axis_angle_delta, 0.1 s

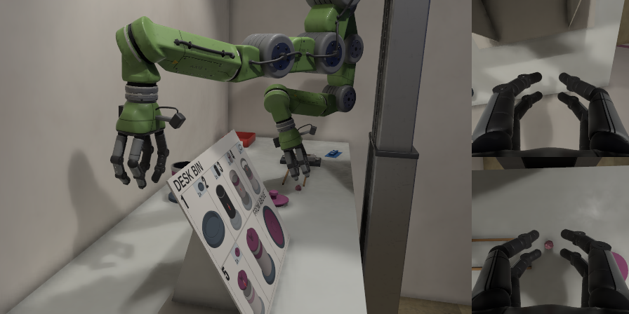R 146 -1 64, -36 0 -93, 0 100 0, 33, tips 18 -25 146, 18 25 146, -18 24 147, -18 -24 146. L 416 610 211, 6 -1 -100, 21 98 0, 26, tips 19 21 146, 18 -21 147, -18 -21 147, -18 21 146. Base. Camera 61 1347 465, 21 -94 -26, -97 -22 2

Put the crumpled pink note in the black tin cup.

right position: -0.8 -0.4 -0.3; rotation: 0.15 0.99 0.03 1.0; thumb: 0.0 0.0 0.0; index: 0.0 0.0 0.0; middle: 0.0 0.0 0.0; ring: 0.0 0.0 0.0
left position: 0.0 0.0 0.0; gripper: 2.6; thumb: 0.0 0.0 0.0; index: 0.0 -0.1 0.1; middle: 0.0 0.0 0.0; ring: 0.0 0.0 0.1
base: 0.0 0.0 0.0
